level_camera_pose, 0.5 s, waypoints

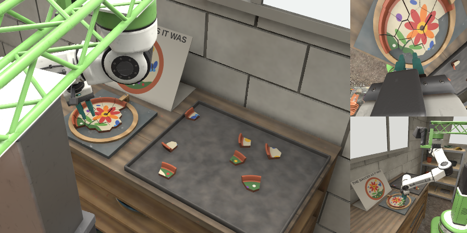R -306 1029 1274, 21 97 6, 94 -22 27, 23. Base. Camera 1970, 0 63 77, 100 -1 0
R424757569521597506594478527023 B500500500

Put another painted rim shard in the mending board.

R472755557504600501591496541023
